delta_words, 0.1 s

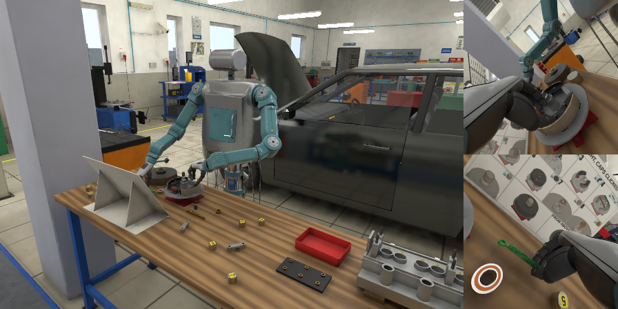R -475 677 1483, 1 100 -1, -64 0 -77, 7, tips 14 35 124, 24 57 126, 6 58 125. L -182 585 1375, -28 93 23, 74 36 -57, 18, tips 15 -30 125, 24 -63 125, 7 -63 125. Base. Camera 715, 0 31 95, 100 -1 0

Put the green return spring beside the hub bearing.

R down 6 tipright 1 close 7t504518494i498490496m500493497 L right 1 down 8 tipaway 0 open 1t500501500i500500500m500500500
